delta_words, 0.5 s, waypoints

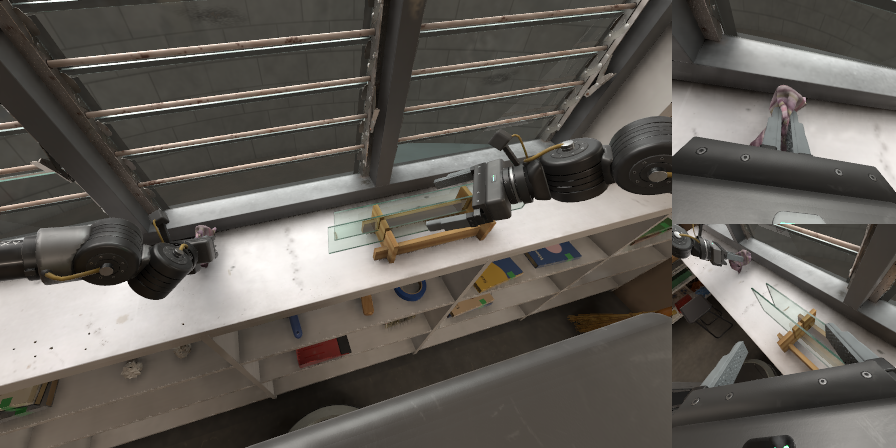R 202 405 381, -74 62 26, 33 0 94, 110. L -326 556 396, -14 64 75, 98 0 18, 9. Base. Camera 614, 0 78 63, 100 0 0

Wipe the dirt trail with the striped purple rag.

R right 1 tipaway 0 open 1 L right 124 up 1 away 60 cw 7 close 3 B500500500
